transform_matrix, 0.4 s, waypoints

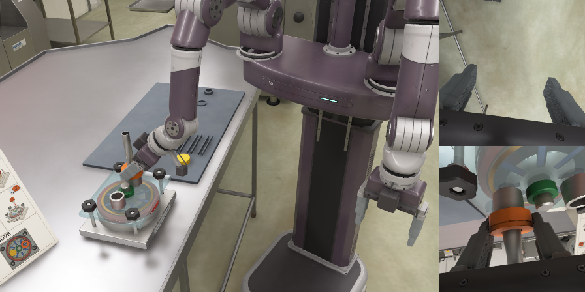R 481 -320 939, 22 -67 -71, 95 32 -1, 55. L 378 311 993, 0 0 -100, 0 100 0, 94. Base. Camera 1069 436 1630, -65 -51 -56, -60 80 -3
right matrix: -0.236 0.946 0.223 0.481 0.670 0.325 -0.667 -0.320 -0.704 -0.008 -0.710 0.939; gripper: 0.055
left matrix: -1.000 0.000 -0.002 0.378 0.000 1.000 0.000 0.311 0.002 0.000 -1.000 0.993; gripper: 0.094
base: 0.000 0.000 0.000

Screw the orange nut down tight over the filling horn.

right matrix: 0.135 0.982 -0.134 0.482 0.690 -0.191 -0.699 -0.319 -0.711 0.002 -0.703 0.938; gripper: 0.045
left matrix: -1.000 0.000 -0.001 0.377 0.000 1.000 -0.001 0.311 0.001 -0.001 -1.000 0.993
